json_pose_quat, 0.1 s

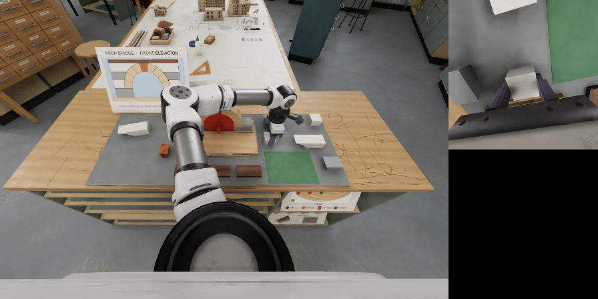R 728 -207 32, 0 1 -100, -100 1 0, 49. Base. Head 0 55. Camera 242 0 634, 57 0 -82, 0 -100 0
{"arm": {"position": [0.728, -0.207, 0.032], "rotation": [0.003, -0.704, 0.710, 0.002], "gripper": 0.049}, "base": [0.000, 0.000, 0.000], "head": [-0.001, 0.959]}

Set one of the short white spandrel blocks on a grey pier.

{"arm": {"position": [0.729, -0.206, 0.044], "gripper": 0.040}}
